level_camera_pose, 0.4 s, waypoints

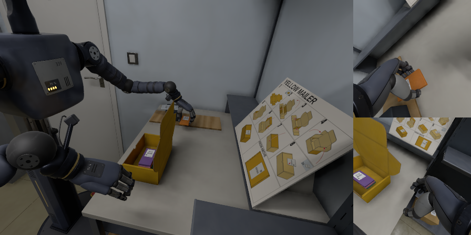R -160 394 332, 0 94 34, 100 0 0, 59, tips 15 10 124, 21 84 125, 4 84 125, -13 85 121, -28 87 109. L 74 492 894, 0 100 0, -97 1 23, 50, tips 16 -13 124, 21 -78 125, 4 -78 126, -13 -79 122, -27 -74 109. Base. Camera 564, 2 47 88, 100 -4 0
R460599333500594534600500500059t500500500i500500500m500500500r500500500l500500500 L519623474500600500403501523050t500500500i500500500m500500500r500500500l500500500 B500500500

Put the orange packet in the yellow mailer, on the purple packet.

L494610457500600500402500522036t501479497i500512498m500507499r500501500
